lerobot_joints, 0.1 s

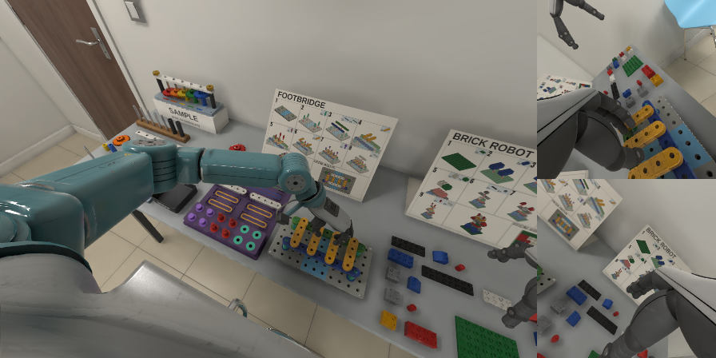R joints 89 80 -103 140 -139 64 -108, 383 -294 253, 0 0 -100, 100 0 0, 96, tips 15 -12 123, 21 106 124, 4 106 125. L joints 59 29 -81 97 73 -48 -22, 404 4 134, 1 -4 -100, -12 99 -4, 31, tips 15 -24 124, 24 -70 126, 7 -70 125. Torso joints 398. Base. Camera 110 33 669, 58 28 -77, 43 -90 0
{"right_j1.pos": 89.4, "right_j2.pos": 80.4, "right_j3.pos": -102.7, "right_j4.pos": 139.8, "right_j5.pos": -139.2, "right_j6.pos": 64.4, "right_j7.pos": -107.9, "right_grip.pos": 100, "right_thumb_x.pos": 15.0, "right_thumb_y.pos": -12.0, "right_thumb_z.pos": 123.1, "right_index_x.pos": 21.2, "right_index_y.pos": 105.6, "right_index_z.pos": 124.3, "right_middle_x.pos": 4.0, "right_middle_y.pos": 106.3, "right_middle_z.pos": 125.3, "left_j1.pos": 59.1, "left_j2.pos": 28.7, "left_j3.pos": -81.1, "left_j4.pos": 96.6, "left_j5.pos": 72.9, "left_j6.pos": -48.2, "left_j7.pos": -22.4, "left_grip.pos": 33, "left_thumb_x.pos": 14.5, "left_thumb_y.pos": -23.8, "left_thumb_z.pos": 124.4, "left_index_x.pos": 23.9, "left_index_y.pos": -70.0, "left_index_z.pos": 125.7, "left_middle_x.pos": 6.7, "left_middle_y.pos": -70.0, "left_middle_z.pos": 125.4, "t1.pos": 397.5, "forward.pos": 0.0, "left.pos": 0.0, "turn_left.pos": 0.0}

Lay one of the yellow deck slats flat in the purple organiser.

{"right_j1.pos": 89.4, "right_j2.pos": 80.4, "right_j3.pos": -102.7, "right_j4.pos": 139.9, "right_j5.pos": -139.2, "right_j6.pos": 64.4, "right_j7.pos": -107.9, "right_grip.pos": 100, "right_thumb_x.pos": 15.0, "right_thumb_y.pos": -12.0, "right_thumb_z.pos": 123.1, "right_index_x.pos": 21.2, "right_index_y.pos": 105.6, "right_index_z.pos": 124.3, "right_middle_x.pos": 4.0, "right_middle_y.pos": 106.3, "right_middle_z.pos": 125.3, "left_j1.pos": 60.5, "left_j2.pos": 17.8, "left_j3.pos": -81.6, "left_j4.pos": 85.7, "left_j5.pos": 76.5, "left_j6.pos": -50.1, "left_j7.pos": -29.1, "left_grip.pos": 33, "left_thumb_x.pos": 14.7, "left_thumb_y.pos": -23.1, "left_thumb_z.pos": 124.5, "left_index_x.pos": 24.1, "left_index_y.pos": -70.6, "left_index_z.pos": 125.7, "left_middle_x.pos": 6.7, "left_middle_y.pos": -69.8, "left_middle_z.pos": 125.4, "t1.pos": 397.5, "forward.pos": 0.0, "left.pos": 0.0, "turn_left.pos": 0.0}
